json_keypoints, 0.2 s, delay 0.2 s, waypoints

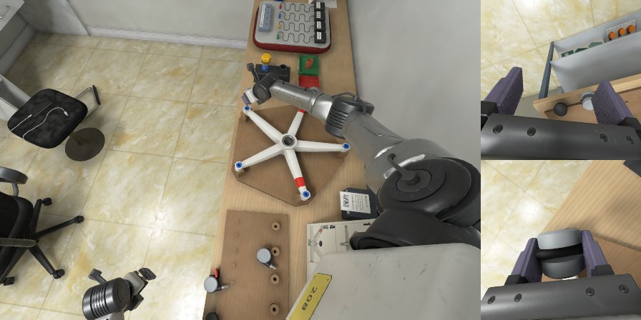R 565 -590 177, 54 -14 -83, -24 -97 1, 51. L 393 217 168, 0 0 -100, 0 -100 0, 94. Base. Head -52 66. Camera 196 -47 953, 25 -32 -91, -79 -62 0
{"right": {"points": [499.5, -572.6, 276.1, 573.0, -555.0, 176.3, 556.1, -624.4, 177.2]}, "left": {"points": [392.7, 217.0, 287.5, 392.7, 160.0, 167.5, 392.6, 274.0, 167.5]}, "base": [0.0, 0.0, 0.000], "head": [-0.907, 1.152]}

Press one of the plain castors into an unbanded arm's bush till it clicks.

{"right": {"points": [499.1, -574.8, 260.4, 572.0, -562.4, 161.0, 557.4, -622.2, 161.9]}, "left": {"points": [392.9, 216.9, 287.6, 392.9, 159.8, 167.6, 392.9, 273.8, 167.6]}, "base": [-0.1, 0.2, 0.000], "head": [-0.897, 1.152]}
